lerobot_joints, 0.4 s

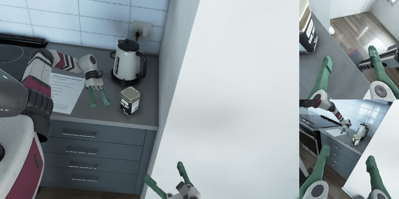R joints 67 2 32 -90 104 -87, 478 82 1157, -46 86 -21, 88 47 0, 100. L joints -47 81 63 -19 83 -91, 206 505 992, 40 -70 -58, -44 -71 55, 100. Torso joints 805. Camera 357 -281 1807, 7 72 -69, 99 3 13
{"right_j1.pos": 66.7, "right_j2.pos": 2.2, "right_j3.pos": 32.3, "right_j4.pos": -90.4, "right_j5.pos": 104.0, "right_j6.pos": -87.2, "right_grip.pos": 100, "left_j1.pos": -46.7, "left_j2.pos": 80.9, "left_j3.pos": 63.4, "left_j4.pos": -19.3, "left_j5.pos": 82.8, "left_j6.pos": -91.3, "left_grip.pos": 100, "t1.pos": 805.1}

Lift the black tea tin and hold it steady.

{"right_j1.pos": 66.7, "right_j2.pos": 2.2, "right_j3.pos": 32.0, "right_j4.pos": -90.3, "right_j5.pos": 104.2, "right_j6.pos": -87.5, "right_grip.pos": 100, "left_j1.pos": -43.0, "left_j2.pos": 74.5, "left_j3.pos": 54.2, "left_j4.pos": -13.8, "left_j5.pos": 83.0, "left_j6.pos": -105.0, "left_grip.pos": 100, "t1.pos": 805.1}
